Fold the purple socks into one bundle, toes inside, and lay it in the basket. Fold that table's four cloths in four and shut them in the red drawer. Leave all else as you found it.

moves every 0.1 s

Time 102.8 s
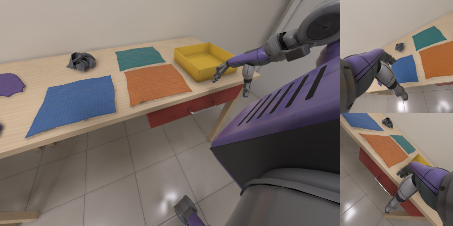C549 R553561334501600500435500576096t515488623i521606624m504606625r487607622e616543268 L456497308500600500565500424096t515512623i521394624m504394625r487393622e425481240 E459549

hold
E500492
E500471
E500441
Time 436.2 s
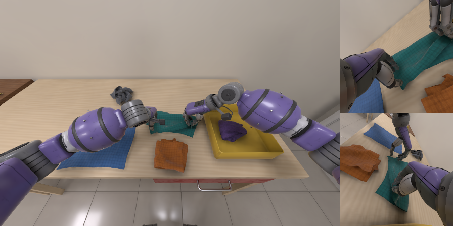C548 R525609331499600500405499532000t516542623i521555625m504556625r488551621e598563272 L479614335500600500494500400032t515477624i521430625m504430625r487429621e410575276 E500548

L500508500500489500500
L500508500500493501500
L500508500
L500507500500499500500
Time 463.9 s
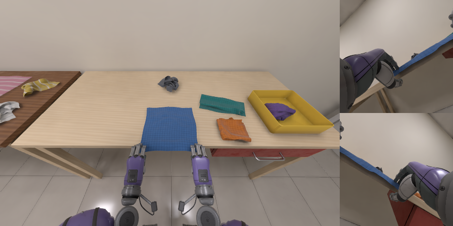C548 R525625302501556583501417556036t515521624i521572625m504573625r487571622e580597203 L470625303502555583499583445032t516475623i521430625m504426625r487429621e403592225 E500548

R500498502503500500500t500503500i500496500m500496500r500496500 L500499502503500500500t499499501i500503501m500504501r500504500
R500498502503500500500t500504500i500496500m500496500 L500499502503500500500i500503500m500504500r500503500
R500498502503500500500t500504500i500496500m500496500r500496500 L500498501503500500500t500497500i500505500m500505500r500505500
R500498502502500500500t500504500i500496500m500496500 L500498501502500500500t500496500m500505500
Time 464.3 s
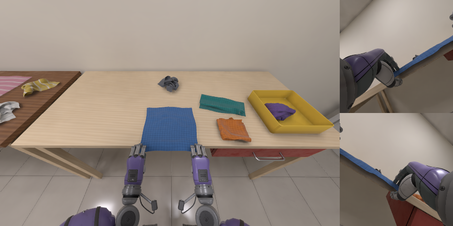C548 R526624303502552585501415552028t515525624i521567625m504568625r487568622e580597204 L470624304502552585499585448027t515474624i521433625m504431625r487432621e403592226 E500548

R500498501501500500500t500504500i500496500m500496500r500495500 L500498502502500500500t500498500i500501500m500501500r500505500
R500498501t499504500i500496500m500496500 L500498502t501491498i500505499m500502499r500503500
R500498501t499504500i500496500m500496500r500495500 L500498502t500497500i500505500m500505500r500504500
R500498502t500504500i500496500m500495500 L500497501t500498500m500504500
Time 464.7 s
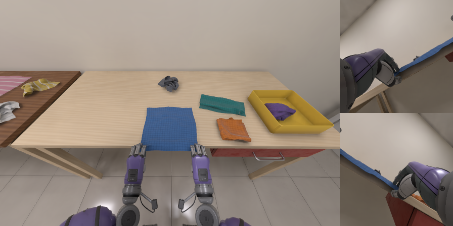C548 R526624304502551586501414551018t515530624i521562625m504563625r487562622e580597204 L470624305502550587499587450017t516468623i521438625m504435625r487438621e403593226 E500548

R500498502t500504500i500495500m500495500r500496500 L500497501t499499501i500504500m500504500r500505500
R500497501t500504500m500496500 L500498501m500505500
R500497501t500504500i500495500m500495500r500495500 L500498502t500497500i500505500r500505500
R500498501t500504500i500495500m500495500r500494500 L500497502t500496500i500504500m500505500r500505500
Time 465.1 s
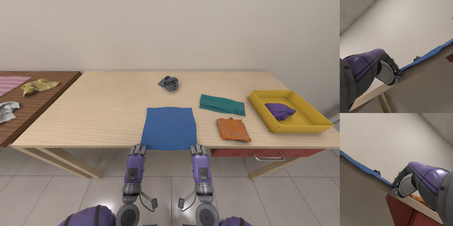C548 R525622304501551586501414551007t515535624i521557625m504558625r487558622e580597204 L470623305502550586500586450010t515467624i521443625m504441625r487443622e403592226 E500548

R500498502t500504500i500495500m500495500r500494500 Lt500496500i500505500m500505500r500505500
Rt500505500i500494500m500495500r500494499 L500499500t500496500i500505500m500505500r500505500
Rt500505500i500494499m500495500r500494499 Lt500496500i500505500m500505500r500505500
Rt500507499i500494498m500494499 Lt500495500i500506499m500505500r500505500
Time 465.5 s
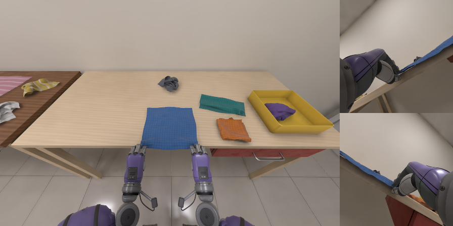C548 R525622305502551586501414551001t514537625i522552626m504552626r487549621e580597205 L470622306502550587500587450000t515463625i521448626m504448625r487450622e403592226 E500548

Rt501508497m500497498 Lt500495500m500505500
Rt502517495i499492497m500495497 Lt500493500m500505500
Rt503524491i498488495m500493496 Lt500492499
Rt503526490i498487495m501492496 Lt500492499
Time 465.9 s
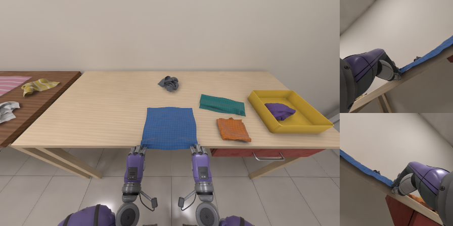C548 R525622305502551586501414551000t514537626i522550626m503553626r487547621e580597205 L470622306502550587499587450000t514461626i521451625m504452626r487453622e403592226 E500548

Lt501488496i499506498m500503498
Lt502481493i499510496m500505497
Ri498488495m500490496 Lt503474490i498514494m501507496
hold
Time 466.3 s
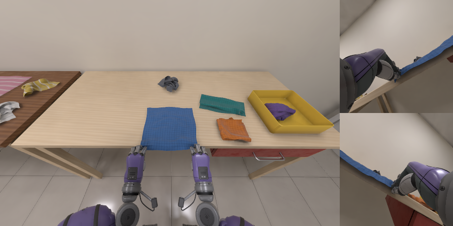C548 R525622305502551586501414551000t514537626i522548625m504553627r487547621e580597205 L470622306502550587499587450000t514457625i523452625m504453626r487453622e403592226 E500548

Lt503477491
Rt503527490 Li495510495
hold
hold
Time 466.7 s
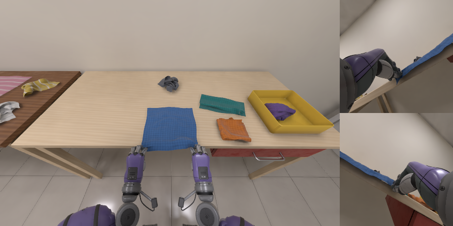C548 R525622305502551586501414551000t514542624i523546624m503550626r487547621e580597205 L470622306502550587499587450000t514455625i525455624m505452626r487453622e403592226 E500548

Li495508496
hold
hold
Li496510496
